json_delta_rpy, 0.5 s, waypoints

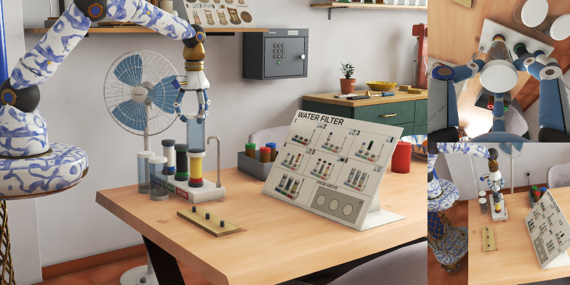R 551 155 256, 1 2 -100, -43 90 1, 51, tips 0 -33 145, 30 17 145, -29 17 145. Base. Camera 671 -1497 519, -4 98 -20, 100 4 0

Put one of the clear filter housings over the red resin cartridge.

{"arm": {"position": {"x": -0.4, "y": -0.2, "z": -69.5}, "grip": 0.26, "thumb": {"thumb_x": 0.0, "thumb_y": 30.6, "thumb_z": -14.3}, "index": {"index_x": -37.1, "index_y": -23.7, "index_z": -24.0}, "middle": {"middle_x": 36.8, "middle_y": -21.6, "middle_z": -23.5}}, "base": {"forward": 0.1, "left": -0.5, "turn_left": 0.0}}
